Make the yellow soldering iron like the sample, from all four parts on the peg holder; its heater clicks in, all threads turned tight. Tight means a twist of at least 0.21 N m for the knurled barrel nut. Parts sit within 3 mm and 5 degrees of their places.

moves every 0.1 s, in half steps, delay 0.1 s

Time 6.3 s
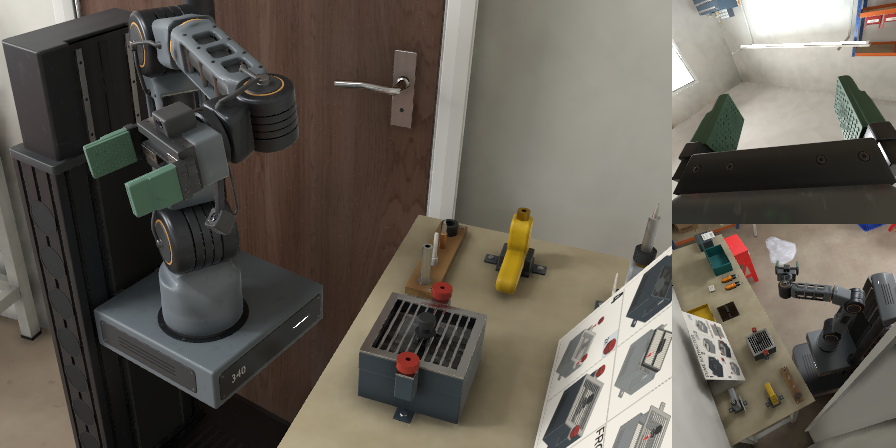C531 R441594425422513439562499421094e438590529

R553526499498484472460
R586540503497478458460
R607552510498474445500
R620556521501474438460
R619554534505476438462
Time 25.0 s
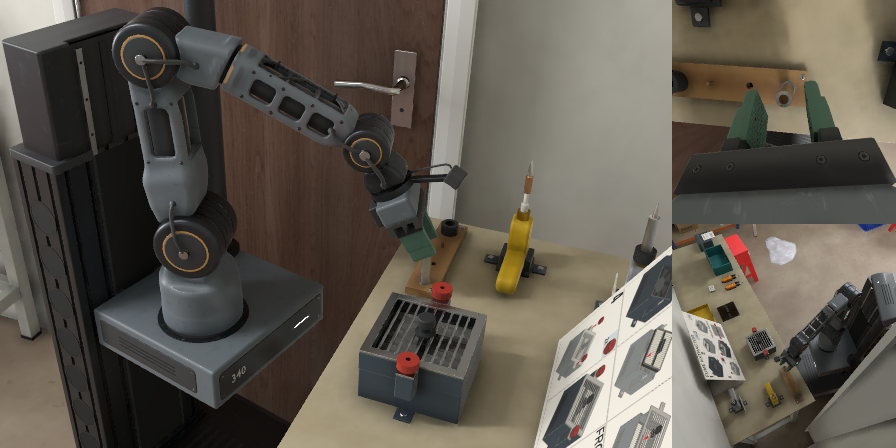C531 R538664503549587493484500401040e436590520

R512524496
R506512498
hold
hold
R500500500500500500472
hold
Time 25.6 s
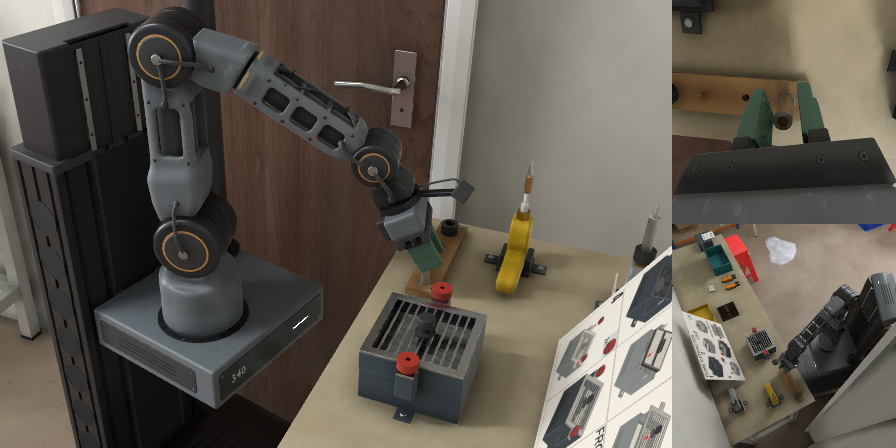C531 R541669503549587493484500401028e441589519

hold
hold
hold
hold
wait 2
R500482500
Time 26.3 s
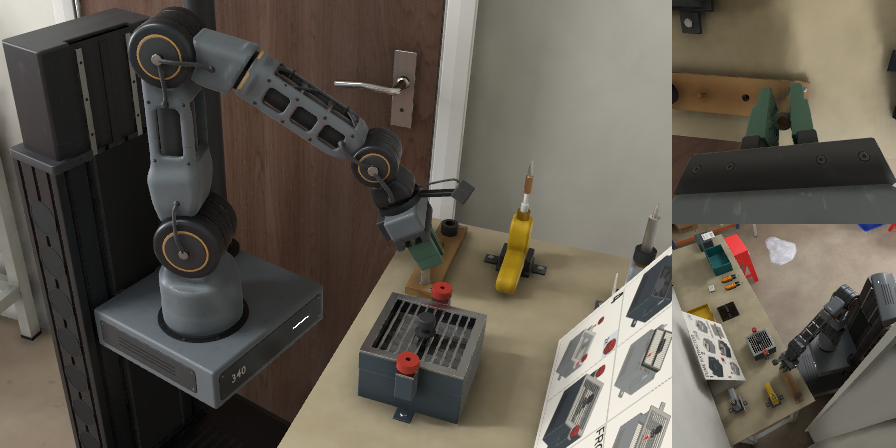C531 R541669503549587493484500401015e441589519

R500462500
R503448500
R506440501
R513424505500498500500
R521410509500496500500
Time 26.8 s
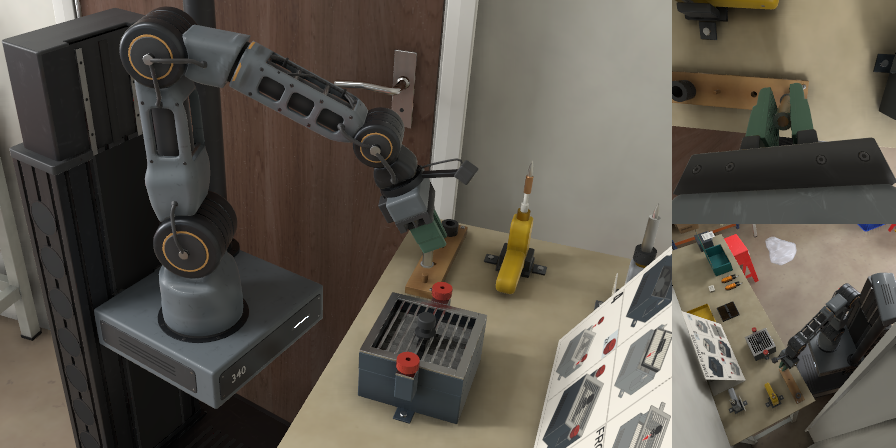C531 R541659503549587493484500401015e437590519

R525400512500494500500
R528396512500494500500
R534396513500494500500
R544404518500494500500
R560418526500492500500
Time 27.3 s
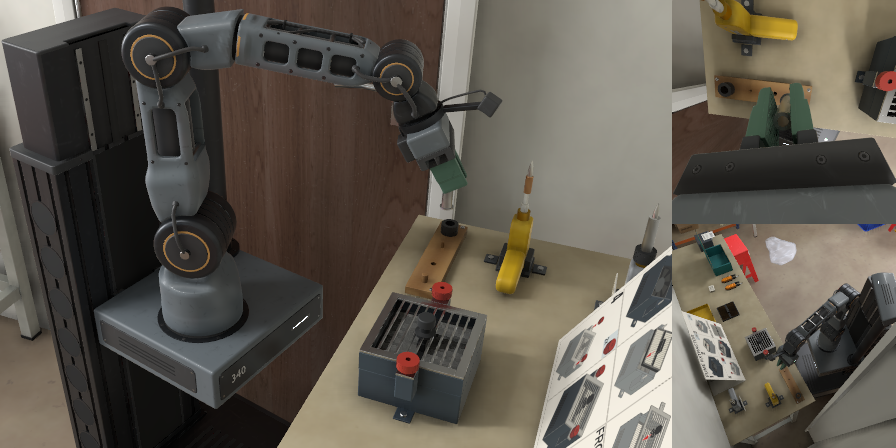C531 R548633506549587495489500401015e439589519

R577438534500490500500
R593464538500490500500
R598486541502490499500
R593500542502492499500
R583504537500492497500
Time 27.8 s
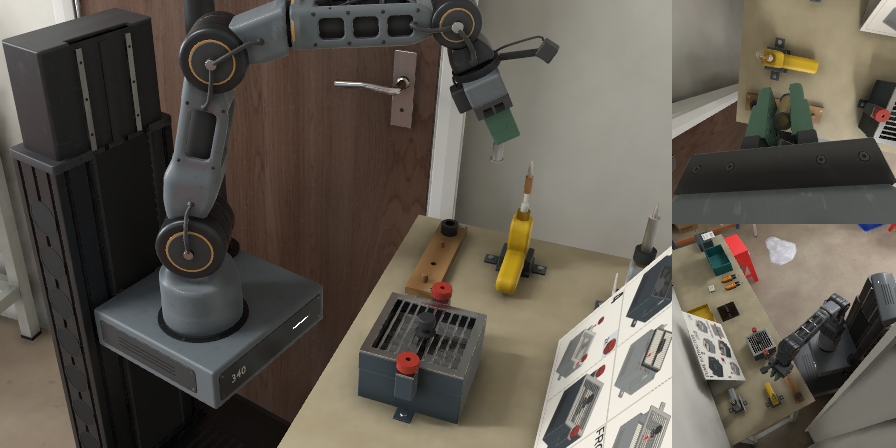C531 R568619514548588499497500400015e460591518

R557512526
R534518513
R513512505500498500500
R504504502
hold
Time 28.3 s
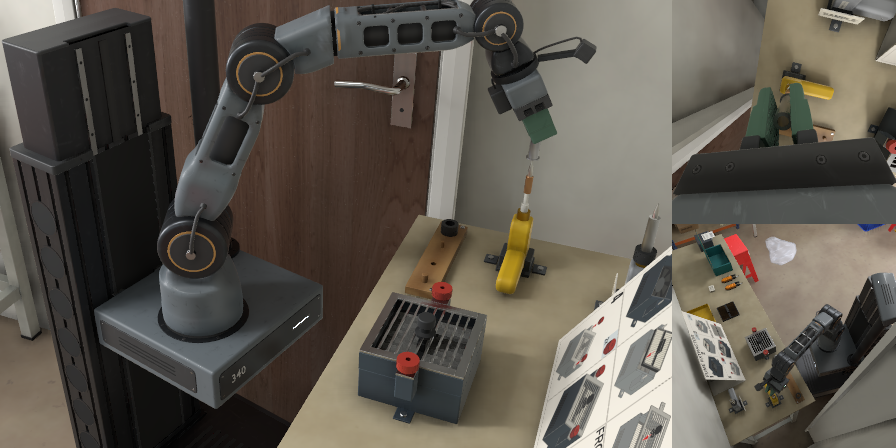C531 R581622520549587501501500400015e474595519

hold
R500514500
R501528502
R501534502
R500532500
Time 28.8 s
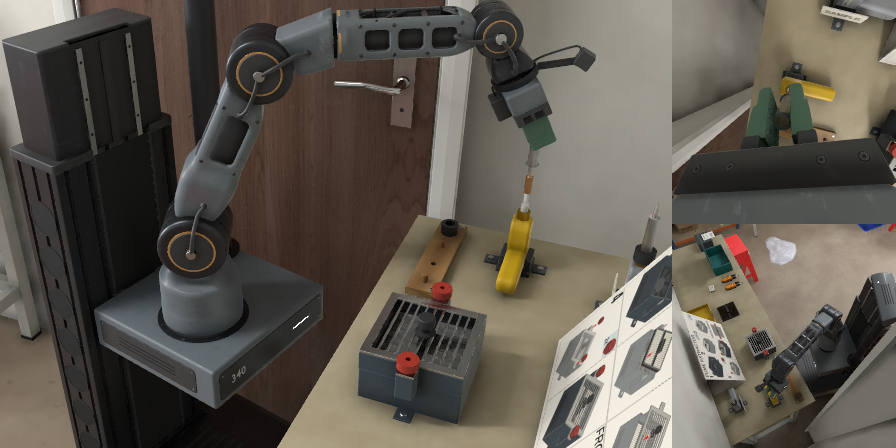C531 R581625520549587501501500400015e473595519

R500528500
R500528500
R498534501
R500542500
R500544500
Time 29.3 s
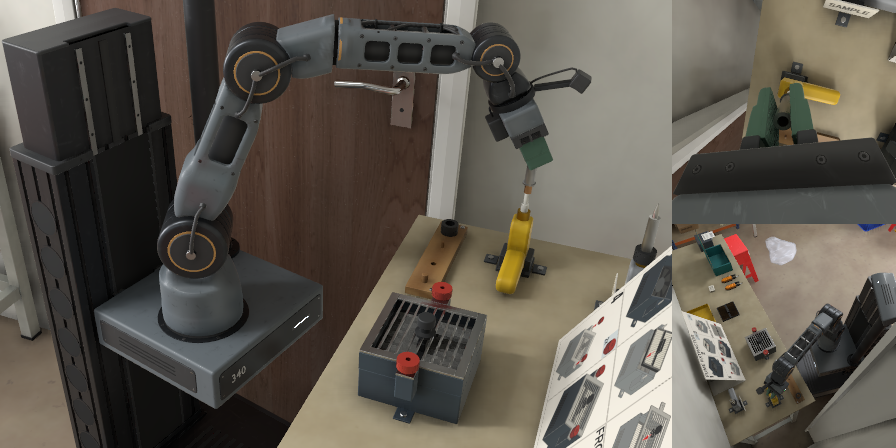C531 R581635521549587501501500400015e472594519

R499544498
R499538498
R500530500
R500524500
R500520500
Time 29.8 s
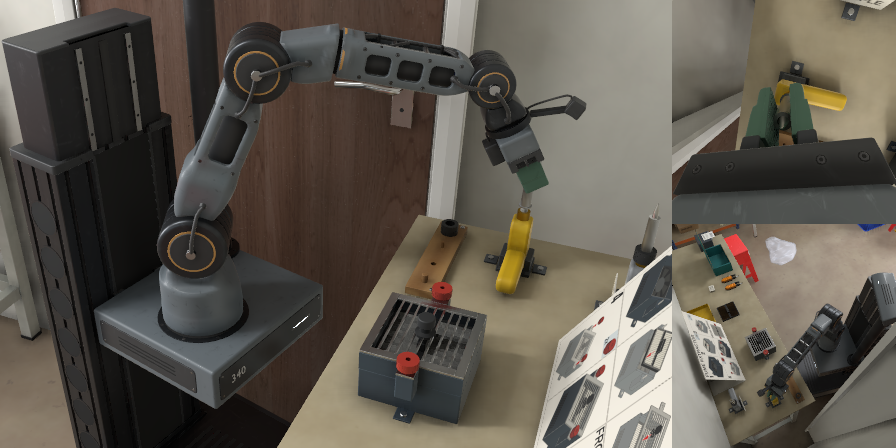C531 R581644521549587501501500400015e473595519

hold
hold
R500502500500500500513
hold
hold
hold
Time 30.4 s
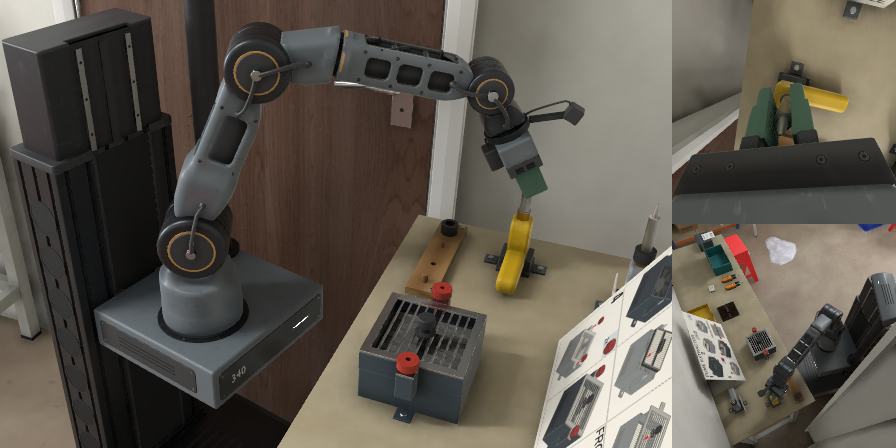C531 R581646520549587501501500400020e472595519

hold
R500500500
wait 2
R493484500500500500526
R481468501
R462450505
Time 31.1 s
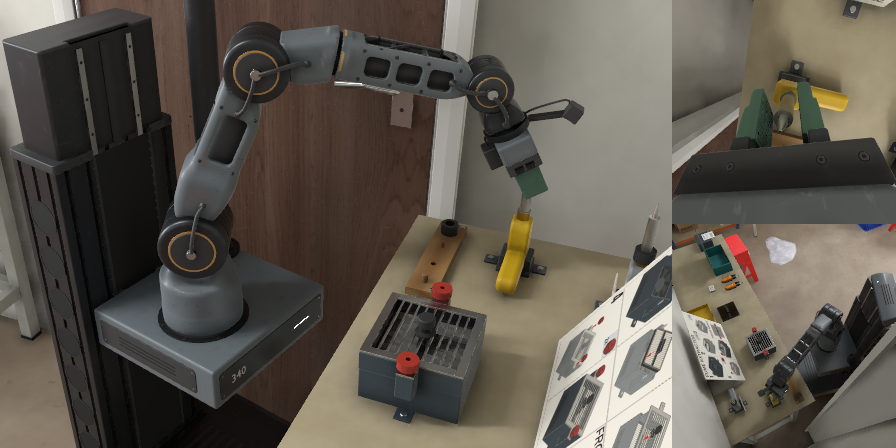C531 R580643521549587501501500400031e471594519

R448450512500500497500
R439486528500498490500
R437534542500498486500
R438560551500498483500
R436564552500496483500
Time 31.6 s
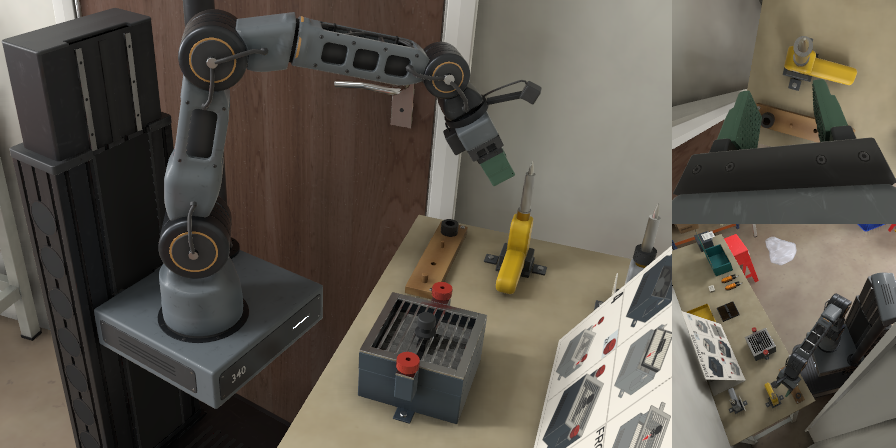C531 R566642528556583501502500400054e456590519

R438566551501496484500
R444568549501498484500
R458568537501498484500
R471566525501498487500
R485556513501498492500
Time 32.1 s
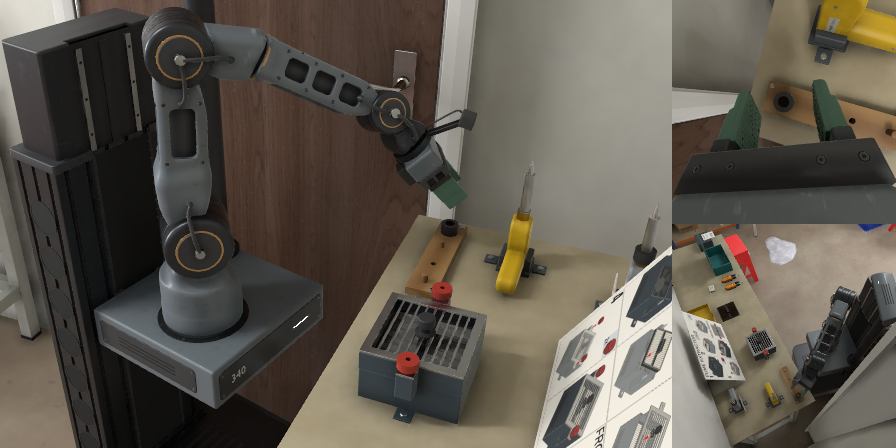C531 R553659539568573503505500400054e443589518

R493540507501498494500
R497522502
hold
hold
hold
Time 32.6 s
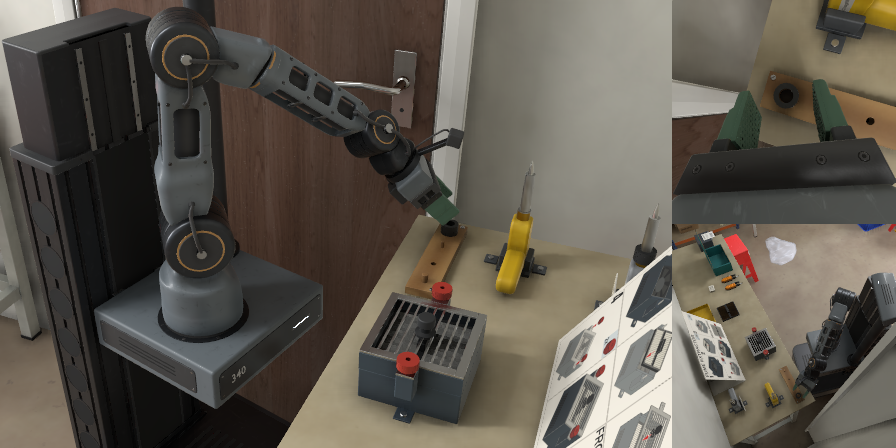C531 R551667541570571504506500400054e445589518

R507510500
R513522501499500498488
R518530502
R517530503
R516526501
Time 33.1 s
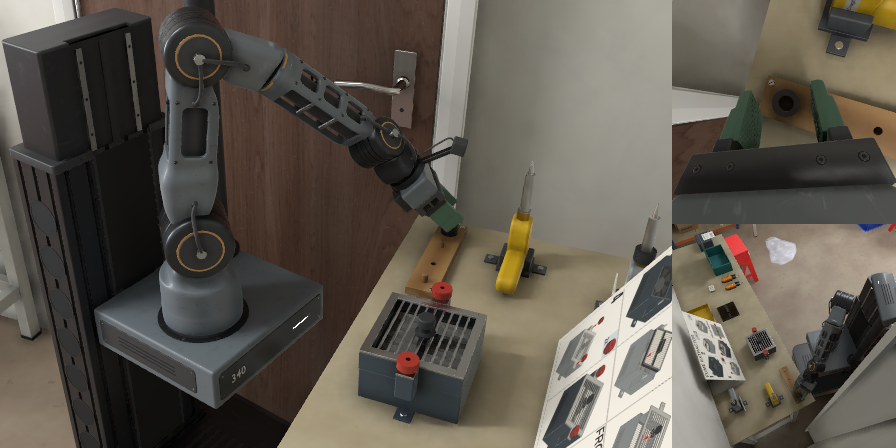C531 R554671541571571504506500400046e449589520

R513520501
R507512500
hold
hold
R500498500500500500460
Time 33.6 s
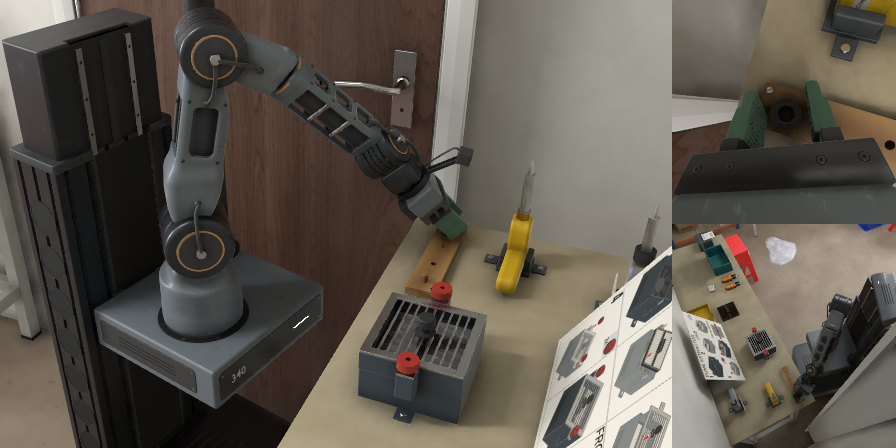C531 R556675541571571504506500400042e455590521

R500500500500500500460
R500500500500500500460
hold
R500500500500500500460
hold
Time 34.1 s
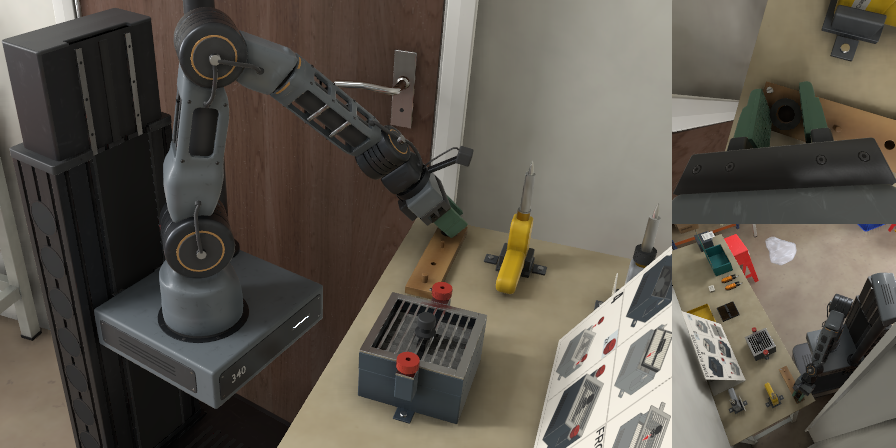C531 R556675541571571504506500400030e455590521

hold
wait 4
R500482500
R502464499
R504446495500496500500
R508434494500492500500
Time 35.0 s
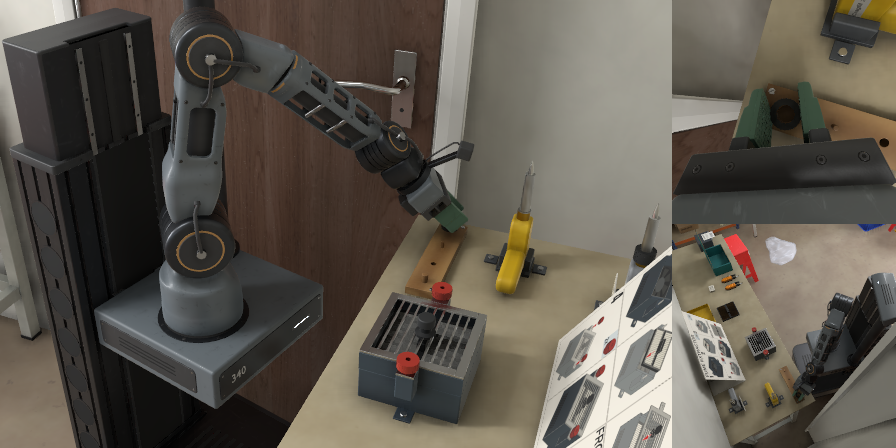C531 R556670541571571504506500400029e451590520

R510418493500488500500
R513404494501486502500
R514396492501484502500
R516396491500484500500
R521400485499484498500
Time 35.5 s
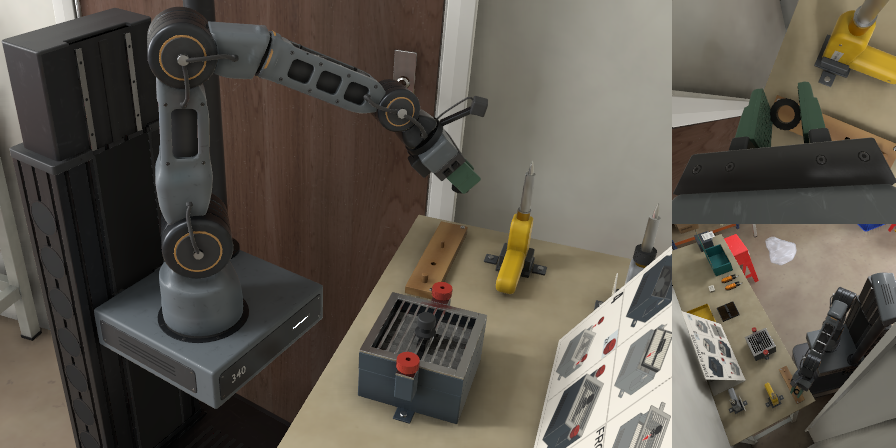C531 R559649539570571511516500401029e444589518

R529402479500482500500
R547420467500476500500
R561442455500470500500
R571470445499468498500
R572490442500470497500
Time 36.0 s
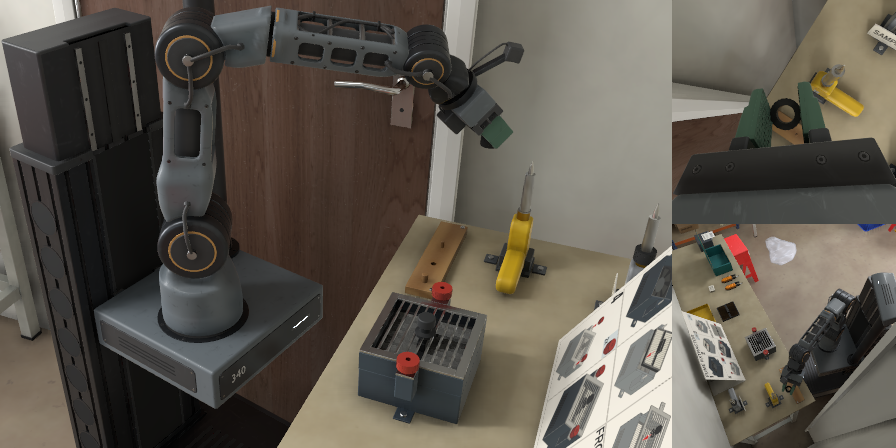C531 R569627532566571524535500406029e451590518

R560512453500478497500
R540526470500486500500
R518532487500492500500
R505534494
R500524497
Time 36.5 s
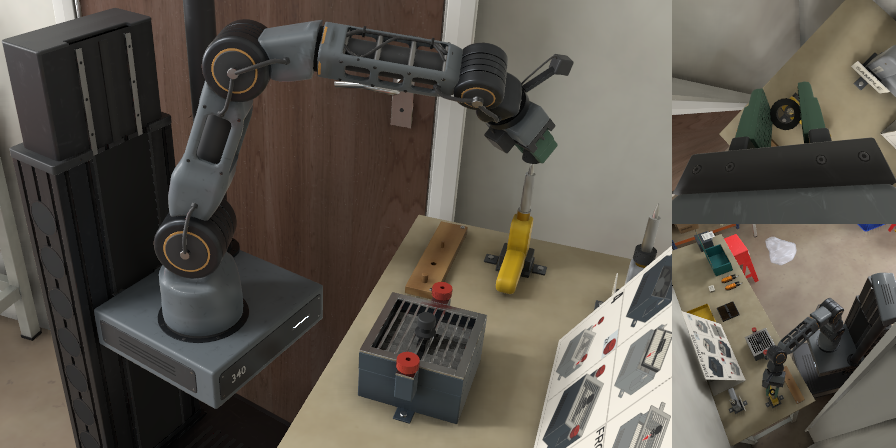C531 R581629522561571536551500414029e467593515

hold
hold
R498500501
hold
R500500500
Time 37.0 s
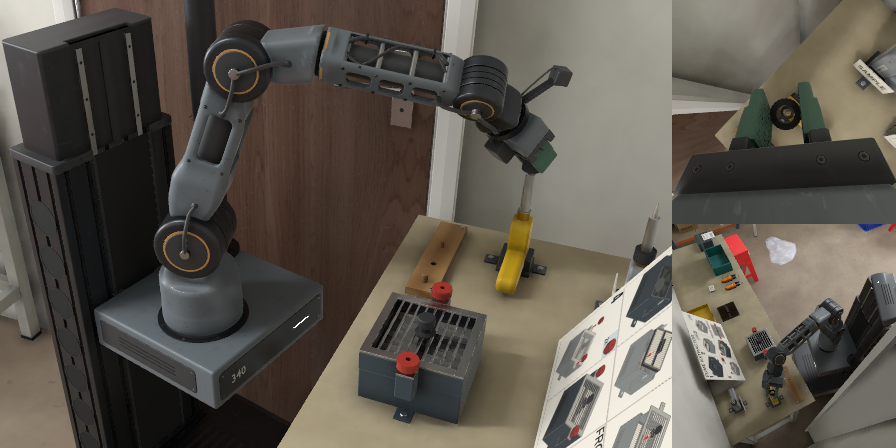C531 R581632522561571536551500414029e467593515

hold
R500506500499500498500
R501514502
R501518502
R500520500
R500518500
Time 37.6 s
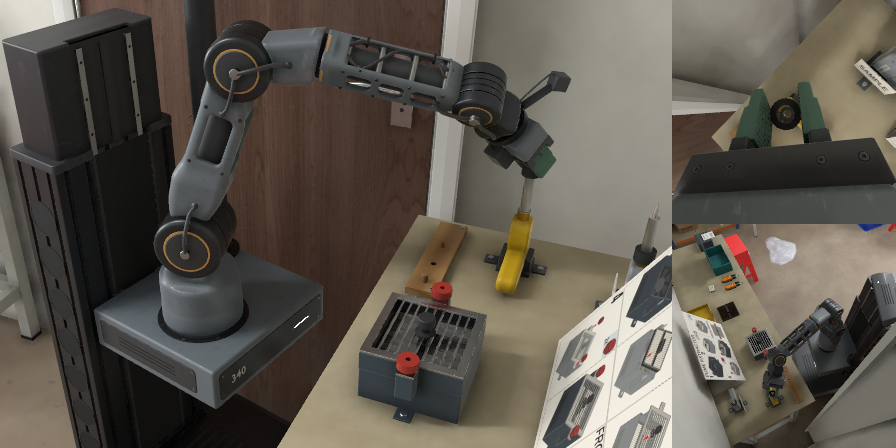C531 R582635522561571536551499414029e467593515

R500514500
R500508500
hold
hold
R500516500
R500530500
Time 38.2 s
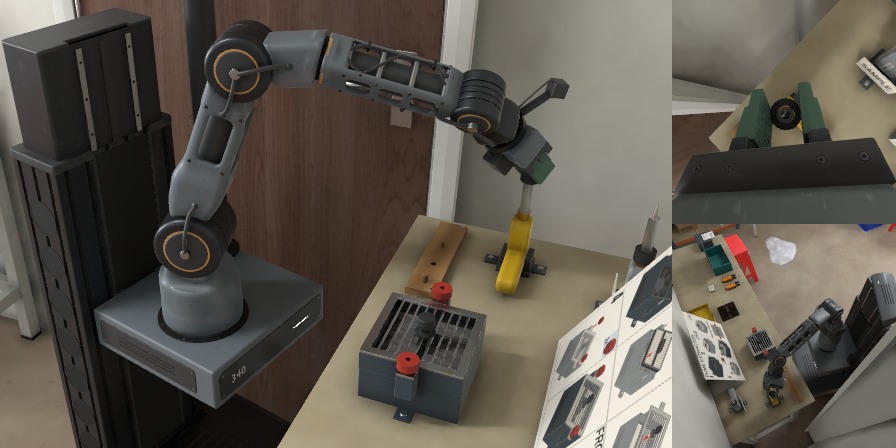C531 R582638522561570536551499414029e467593515

R500550500
R503570500
R503546500
R499528498
hold
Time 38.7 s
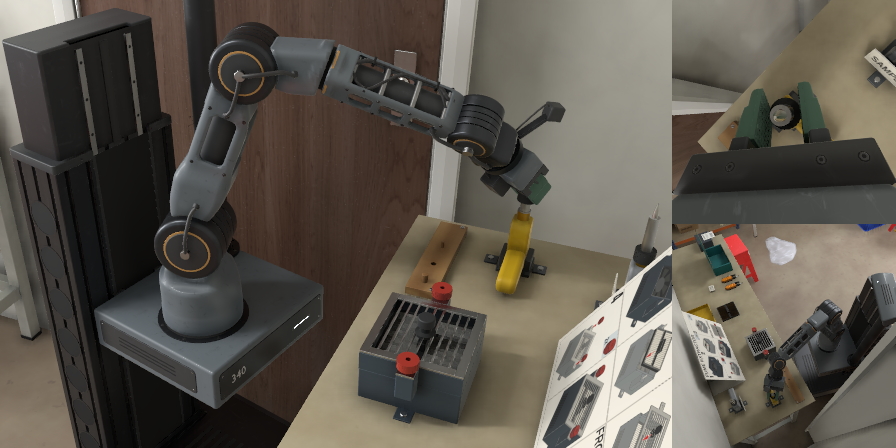C531 R582648522561570536551499414029e469594515

R500506500
hold
hold
R500498500
hold
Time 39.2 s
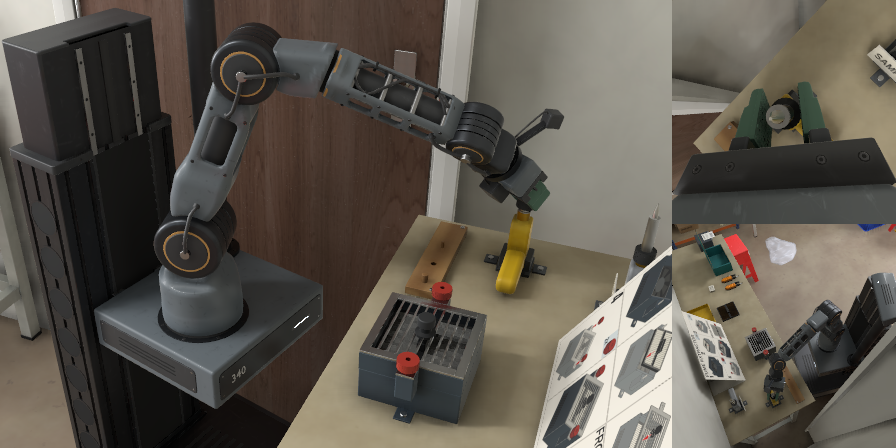C531 R582650522561571536551499414029e470594515

hold
hold
R500502500502500496500
R499504498506500491500
R497506500506500488500
R497506500506500491500
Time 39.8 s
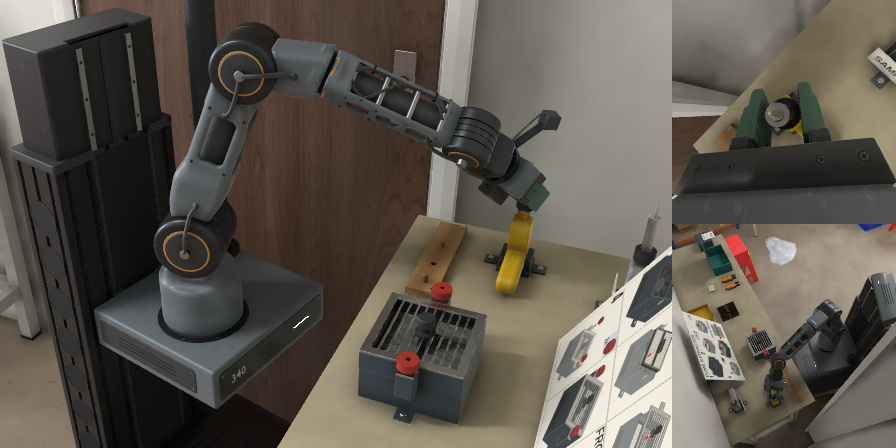C531 R582650522564567537551499414029e469593515

R498510501504500495500
R500512500502502499500
R500510497500510500500
R500504497500520500500
R502504496500532500500
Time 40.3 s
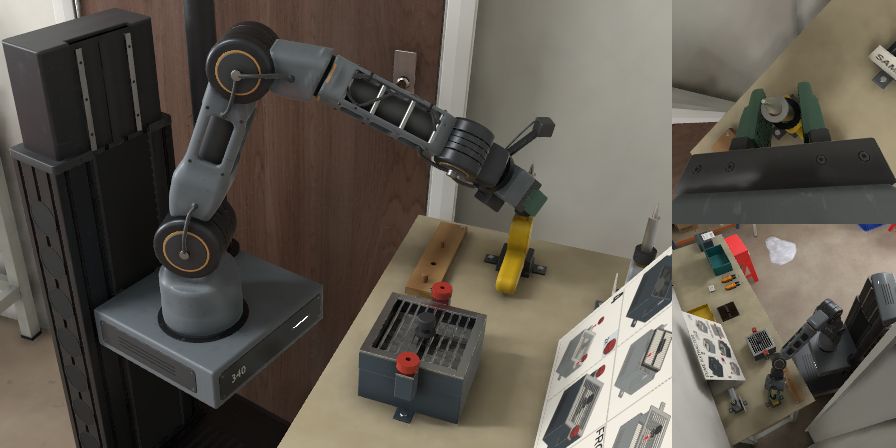C531 R581652522569564534545499411029e467593515

R502504496500542500500
R501504494500542500500
R499504496498538501500
R499504496498536501500
R499504496500532500500
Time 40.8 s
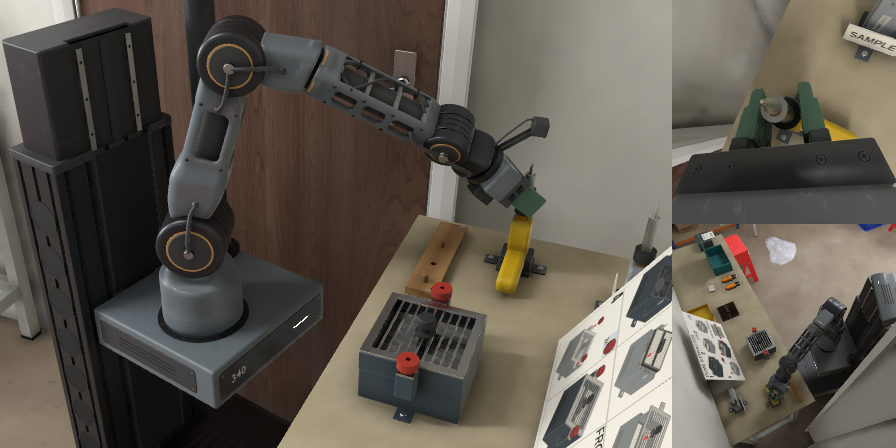C531 R582652521576564508511499401029e464592518

R499504496500530500500
R499504496500530500500
R499504496500534500500
R499504496500536500500
R499504496501540502500
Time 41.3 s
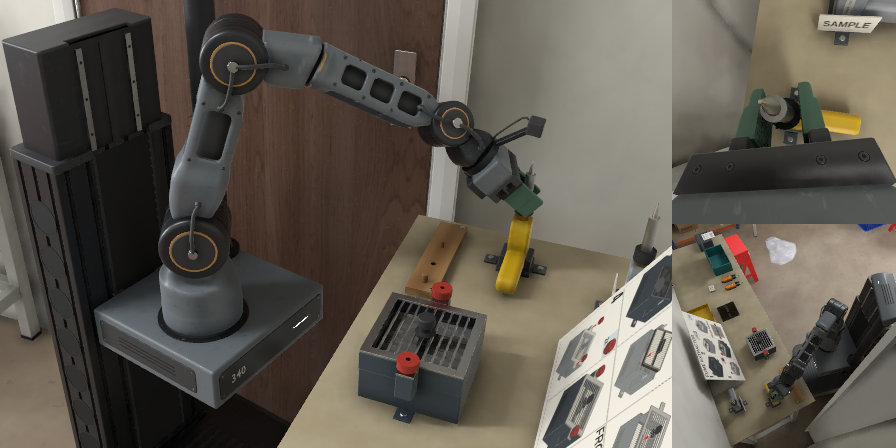C531 R582652520576564489485500401029e464592519

R498504494500544500500
R498502494500548500500
R498502494500548500500
R498502494500548500500
R497502495500548500500
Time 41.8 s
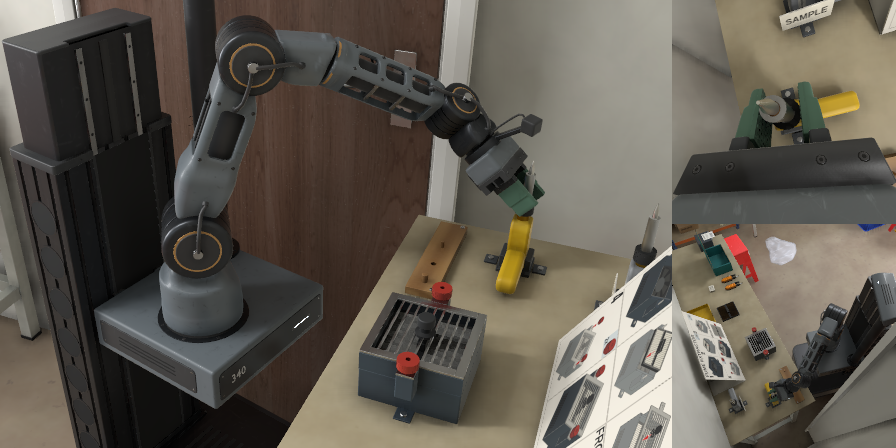C531 R581652519564564457444500417029e470594524

R497502495500548500500
R498502497500548500500
R498502497502548499500
R498502497502548499500
R496502498502548499500
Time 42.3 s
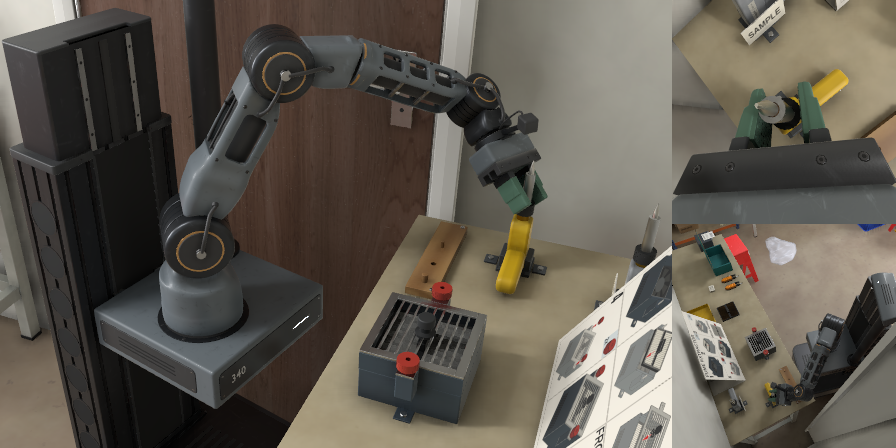C531 R580652518540564435415501448029e481599529

R497502500502548499500
R497500500502542499500
R500500500502532499500
R500500500502520499500
hold
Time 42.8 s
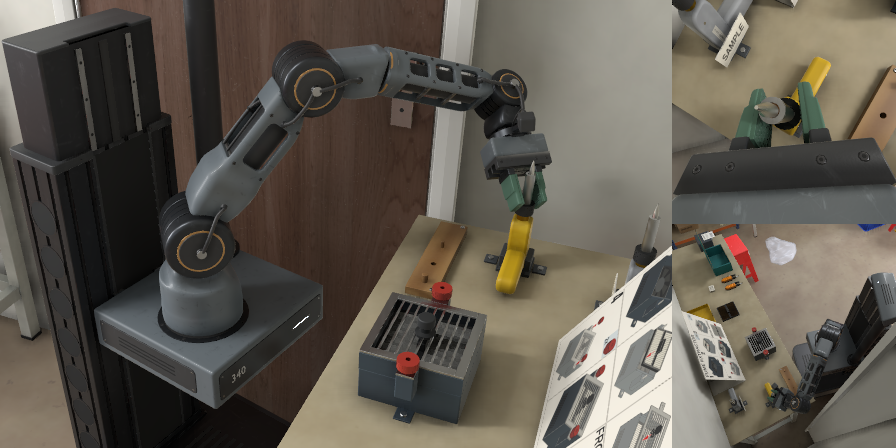C531 R579652518517564425402501478029e491606532

hold
R501500502502502499515
hold
R501500502502500499500
hold
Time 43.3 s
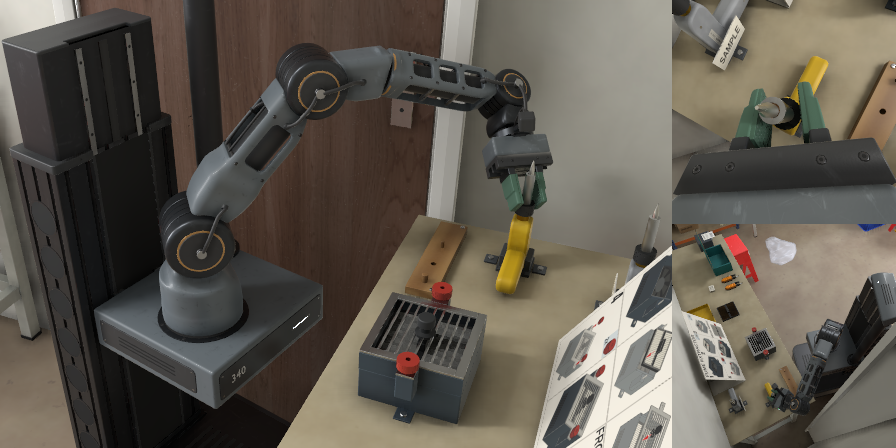C531 R579652518516564425402500480029e491606532

hold
hold
hold
R502500499506500501500
R500500497517500503500
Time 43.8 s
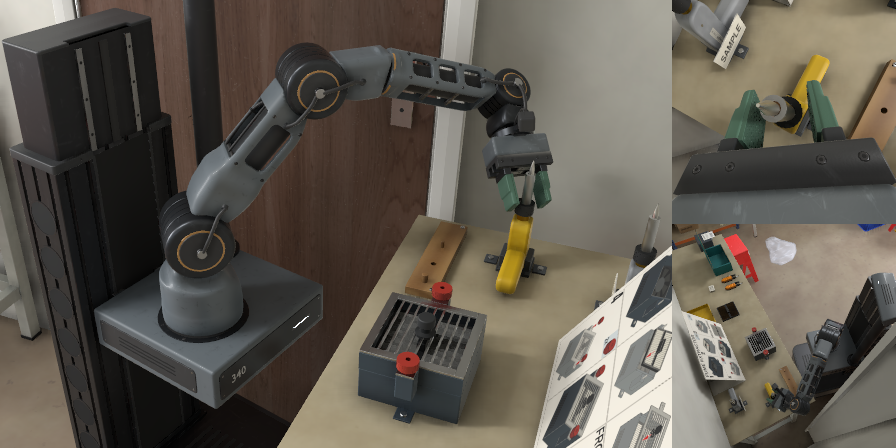C531 R580652518516566427402501479044e491606532

R500500497517488503500
R500500500508470501500
R502500503503446500500
R507498503500424500500
R507498503500410500500
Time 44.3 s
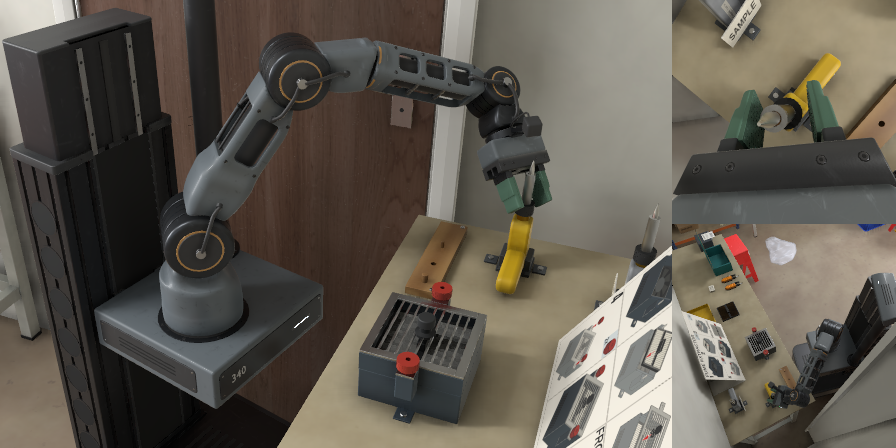C531 R581652518539571442416501446044e481599527

R505500507500406500500
R503500508500412500500
R503500508500422500500
R502500506500432500500
R502500506500442500500
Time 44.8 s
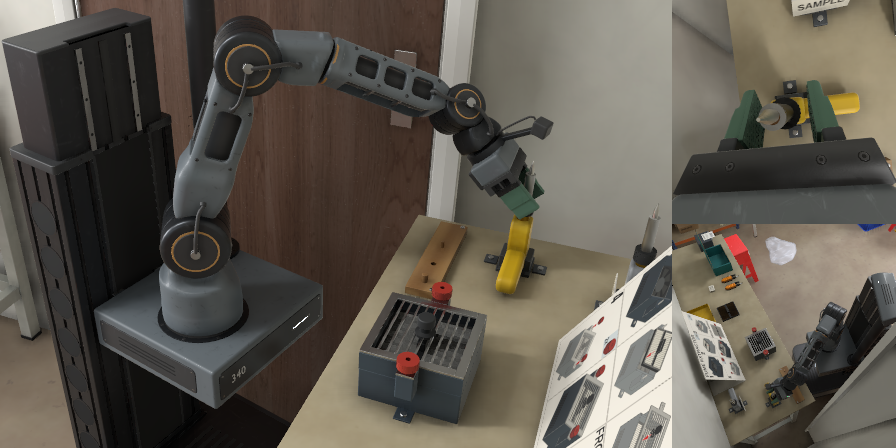C531 R581652520567571479470500405044e468593521

R501498504500448500500
R501500504500452500500
R499500506500452500500
R499500506500448500500
R499498506500442500500
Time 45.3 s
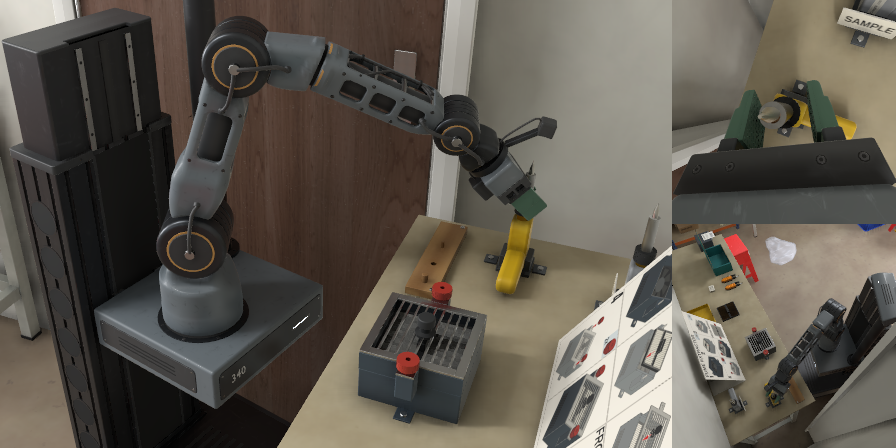C531 R581652521570571510515500401044e465592518

R500498507500436500500
R499498508500422500500
R496498508500410497500
R495498506500404497500
R495500506499404498500
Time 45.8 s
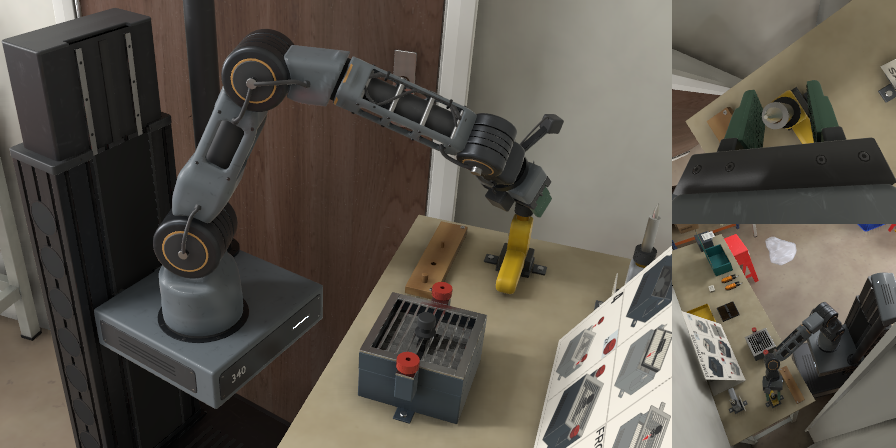C531 R581652522548571551574499432044e474595513

R492500503500404500500
R491500501500408500460
R493502500498426501460
R496502501498448501460
R496502501500472500500
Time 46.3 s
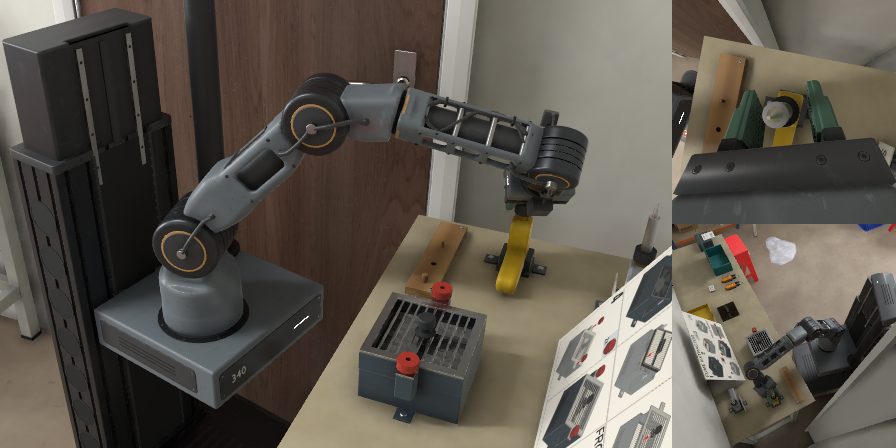C531 R579652523500572569600498502044e495609507

R500502500500496500500
R501500502500520500500
R503500500500542500465
R508500501500568500500
R510500500500586500500
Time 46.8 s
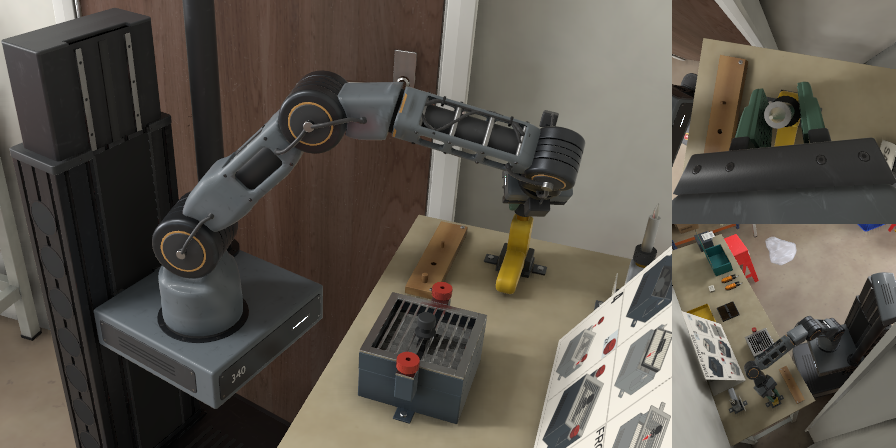C531 R579652523509572569599498489029e494608507

R510500498500594500500
R509502496500596500500
R509502496501596502500
R508504494501590502500
R505504494501578502500
